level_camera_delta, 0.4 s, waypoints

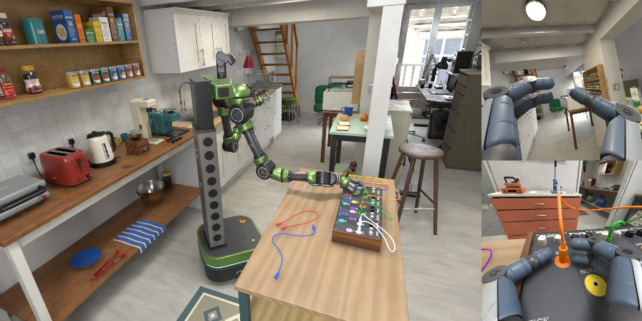R 647 796 1395, 81 17 -55, -54 -11 -83, 22, tips 0 -21 130, 12 19 131, -12 19 130. L 179 429 2466, 50 -51 70, 86 22 -46, 21, tips 0 20 130, 12 -18 131, -12 -18 131. Base. Camera 877, -2 39 92, 100 5 0

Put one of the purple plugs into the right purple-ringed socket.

R459471528500500500499t500501500i500501500m500499500 L500501501500500500499t500500500i500499500m500500500 B500500500
